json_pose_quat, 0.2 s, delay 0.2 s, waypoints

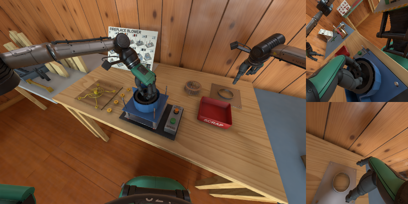R 650 -430 137, -1 -1 -100, 77 -63 0, 96, tips 15 -12 123, 23 102 125, 6 107 125, -10 40 66, -21 39 60. L 480 66 143, 1 1 -100, 42 91 1, 17, tips 16 -31 124, 25 -62 125, 7 -63 125, -10 -40 60, -21 -39 55. Base. Head 4 41. Camera 143 6 480, 65 5 -75, 7 -100 -1
{"right": {"position": [0.650, -0.430, 0.137], "rotation": [0.002, 0.904, 0.427, -0.005], "gripper": 0.096, "thumb": [0.015, -0.012, 0.123], "index": [0.023, 0.102, 0.125], "middle": [0.006, 0.107, 0.125], "ring": [-0.010, 0.040, 0.066], "little": [-0.021, 0.039, 0.060]}, "left": {"position": [0.480, 0.066, 0.143], "rotation": [0.006, 0.217, 0.976, 0.006], "gripper": 0.017, "thumb": [0.016, -0.031, 0.124], "index": [0.025, -0.062, 0.125], "middle": [0.007, -0.063, 0.125], "ring": [-0.010, -0.040, 0.060], "little": [-0.021, -0.039, 0.055]}, "base": [0.000, 0.000, 0.000], "head": [0.070, 0.717]}

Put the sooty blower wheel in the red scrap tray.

{"right": {"rotation": [0.001, 0.903, 0.430, -0.005], "gripper": 0.095, "index": [0.024, 0.105, 0.124], "middle": [0.006, 0.106, 0.126], "ring": [-0.010, 0.041, 0.065], "little": [-0.022, 0.040, 0.059]}, "left": {"position": [0.481, 0.066, 0.143], "rotation": [0.011, -0.017, 1.000, 0.000], "gripper": 0.002, "thumb": [0.017, -0.048, 0.118], "index": [0.022, -0.052, 0.122], "middle": [0.006, -0.053, 0.121], "ring": [-0.010, -0.040, 0.058], "little": [-0.021, -0.039, 0.053]}}
